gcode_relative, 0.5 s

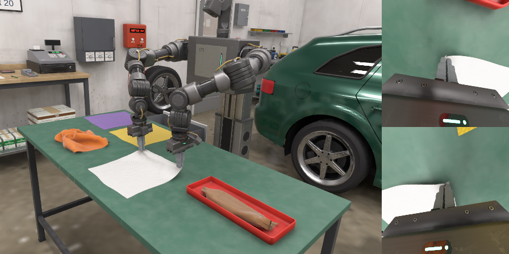R 543 -21 842, -6 5 -100, -100 0 6, 2. L 535 246 854, -8 -5 -100, 100 1 -9, 2. Base. Camera 1292 1080 1389, -66 -68 -31, -73 68 5

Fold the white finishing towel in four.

T1 G91 G1 X-7.4 Y-1.5 Z15.0 A0.3 B1.7 C0.0 S0.0
T2 G91 G1 X-6.1 Y-0.5 Z6.1 A-0.1 B0.8 C0.1 S0.0
